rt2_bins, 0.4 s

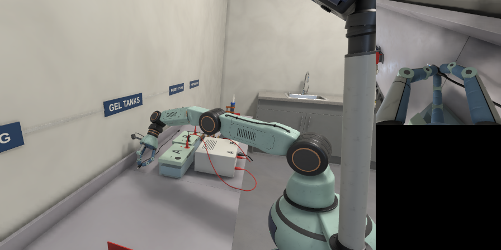R 663 -95 51, 11 63 -77, -15 -75 -64, 8, tips 0 -11 142, 12 4 143, -12 4 143. Base. Camera 163 737 542, 28 -91 -29, -95 -31 3

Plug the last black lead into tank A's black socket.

0 125 155 174 142 117 93 255 128 127 129 128 129 128 127 130 129 128 128 128
